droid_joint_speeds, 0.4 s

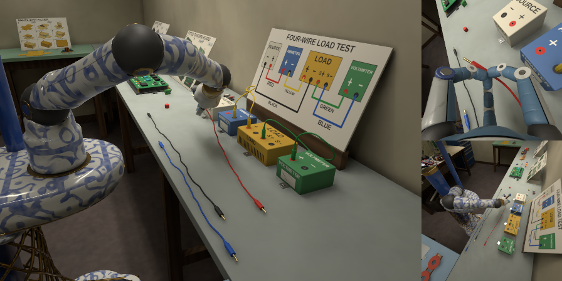R joints 56 61 72 106 -6 37 68, 540 142 108, 13 79 -60, 43 -59 -68, 6, tips 0 -16 128, 8 -5 135, -7 -5 135. Torso joints 513. Base. Camera 137 -855 474, 36 83 -43, 92 -40 0

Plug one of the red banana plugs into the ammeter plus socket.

[0.17, 0.01, 0.29, 0.15, -0.37, -0.24, -0.70, 0.87, 0.000, 0.000, 0.000, 0.000, 0.000, 0.000, 0.000, 0.000, 0.000, -0.001, 0.000, 0.000, 0.000]
